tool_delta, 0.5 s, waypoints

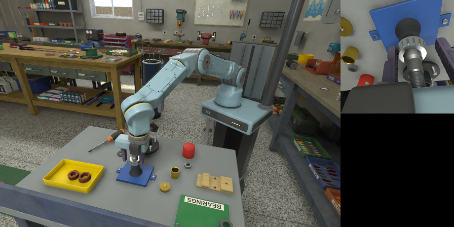R -90 433 475, -1 100 -1, -97 -1 24, 52. Camera 505, 1 46 89, 100 -3 0

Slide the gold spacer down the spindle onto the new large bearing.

R499486430
